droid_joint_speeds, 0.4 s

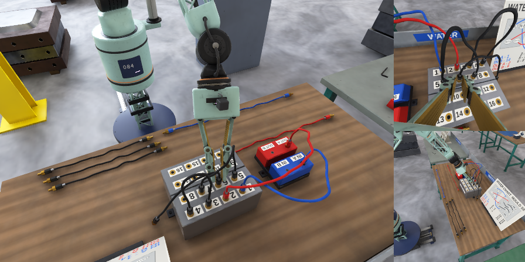R joints -10 48 94 -68 18 92, 1042 74 151, 54 -20 -81, -35 -94 0, 16. Torso joints 153. Base. Camera 1355 -116 721, -63 26 -73, 41 91 -3

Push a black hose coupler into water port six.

[-0.01, -0.01, 0.01, -0.07, 0.01, 0.07, 0.85, 0.000, 0.000, 0.000, 0.000]
